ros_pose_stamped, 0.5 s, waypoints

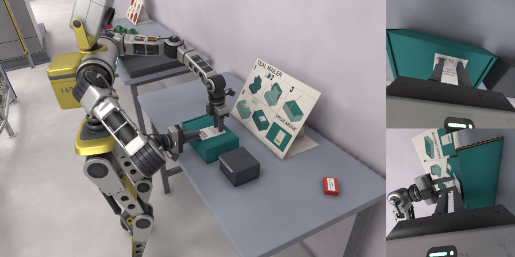R 381 -110 104, 94 31 -11, -10 -3 -99, 13. L 480 -56 89, 0 0 -100, 32 -95 0, 31. Base. Camera 295 -1122 830, 6 82 -56, 99 -13 -8
right_pose: {position: {x: 0.3811, y: -0.1097, z: 0.1044}, orientation: {x: -0.603, y: 0.436, z: -0.392, w: 0.541}}
right_gripper: {position: 0.0131}
left_pose: {position: {x: 0.4804, y: -0.0563, z: 0.0895}, orientation: {x: 0.987, y: 0.160, z: 0.002, w: 0.001}}
left_gripper: {position: 0.0307}
base: {forward: 0.0000, left: 0.0000, turn_left: 0.000}

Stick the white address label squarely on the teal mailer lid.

right_pose: {position: {x: 0.4033, y: -0.1987, z: 0.1371}, orientation: {x: -0.602, y: 0.433, z: -0.395, w: 0.542}}
right_gripper: {position: 0.0354}
left_pose: {position: {x: 0.4696, y: -0.0597, z: 0.1010}, orientation: {x: 0.987, y: 0.160, z: 0.000, w: 0.001}}
